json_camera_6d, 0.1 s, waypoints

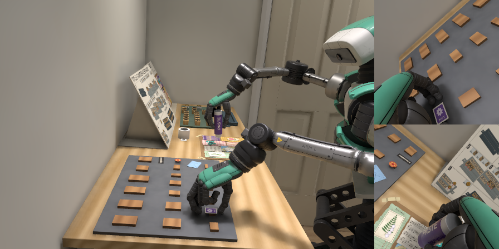R 117 2 1223, 1 96 26, -100 0 0, 24, tips 15 25 125, 24 65 126, 6 64 125, -10 43 57, -22 42 51. L 56 205 790, -7 96 27, 100 7 1, 38, tips 15 -21 124, 23 -73 125, 6 -74 125, -9 -40 66, -21 -39 59. Base. Camera 440, 6 -96 -28
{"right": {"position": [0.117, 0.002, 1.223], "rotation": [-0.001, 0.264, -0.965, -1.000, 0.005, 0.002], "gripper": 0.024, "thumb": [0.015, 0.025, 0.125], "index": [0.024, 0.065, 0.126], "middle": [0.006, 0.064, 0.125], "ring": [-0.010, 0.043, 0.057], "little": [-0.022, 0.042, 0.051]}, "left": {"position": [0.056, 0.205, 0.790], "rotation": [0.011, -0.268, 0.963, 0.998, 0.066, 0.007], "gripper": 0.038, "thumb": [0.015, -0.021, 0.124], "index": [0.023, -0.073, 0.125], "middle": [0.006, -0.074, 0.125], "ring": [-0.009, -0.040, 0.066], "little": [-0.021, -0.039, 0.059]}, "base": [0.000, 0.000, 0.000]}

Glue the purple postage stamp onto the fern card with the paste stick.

{"right": {"position": [0.116, 0.002, 1.222], "rotation": [-0.004, 0.265, -0.964, -1.000, 0.005, 0.005], "gripper": 0.009, "thumb": [0.016, 0.035, 0.123], "index": [0.023, 0.058, 0.124], "middle": [0.006, 0.060, 0.123], "ring": [-0.010, 0.042, 0.057], "little": [-0.021, 0.041, 0.052]}, "left": {"position": [0.057, 0.207, 0.790], "rotation": [0.002, -0.266, 0.964, 0.998, 0.062, 0.015], "gripper": 0.038, "thumb": [0.015, -0.021, 0.124], "index": [0.023, -0.073, 0.126], "middle": [0.006, -0.074, 0.125], "ring": [-0.010, -0.040, 0.065], "little": [-0.021, -0.039, 0.059]}, "base": [0.000, 0.000, 0.000]}
